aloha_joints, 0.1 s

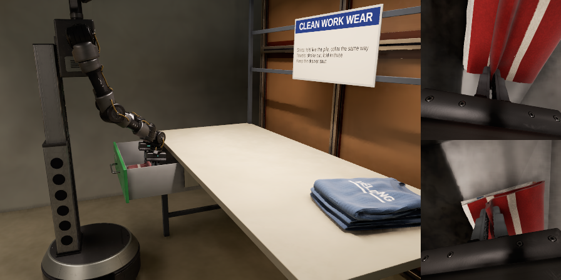R joints 13 -2 -26 50 -13 -70 -55, 388 -130 691, -13 -6 -99, -99 -4 13, 10. L joints 9 -5 -21 54 1 -71 -65, 374 120 691, -13 3 -99, -99 -7 12, 6. Torso joints 943. Base. Camera 158 -1963 1340, 29 93 -24, 95 -30 -1
[0.149, -0.089, -0.368, 0.947, 0.021, -1.246, -1.143, 0.06, 0.230, -0.029, -0.456, 0.875, -0.231, -1.227, -0.953, 0.09, 0.943, 0.000, 0.000, 0.000]

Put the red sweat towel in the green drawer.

[0.144, -0.087, -0.372, 0.953, 0.023, -1.247, -1.141, 0.41, 0.227, -0.028, -0.460, 0.879, -0.229, -1.229, -0.951, 0.40, 0.943, 0.000, 0.000, 0.000]
